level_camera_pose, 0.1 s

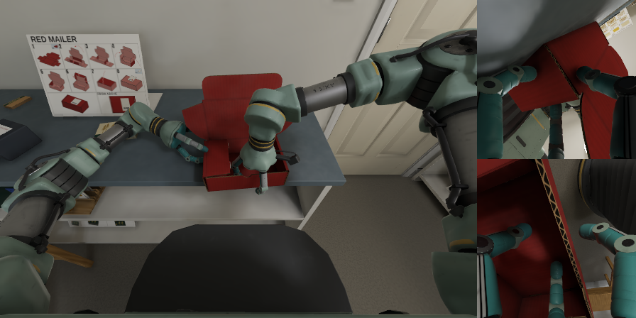R 46 450 315, -5 100 1, -68 -2 -74, 65, tips 0 -43 146, 35 20 146, -33 19 146. L -105 420 408, 90 28 -34, 38 -11 92, 58, tips 0 37 146, 32 -19 147, -32 -19 147. Base. Head 0 49. Camera 1271, 0 75 66, 100 0 0
R511612329495600501432498426065t500500500i500500500m500500500 L474605352590528466538489592058t500500500i500500500m500500500 B500500500 E500500

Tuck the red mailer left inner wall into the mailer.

R513613328498600500433499426113t500477500i523514500m476514500 L474606352590529467538489592043m518499496
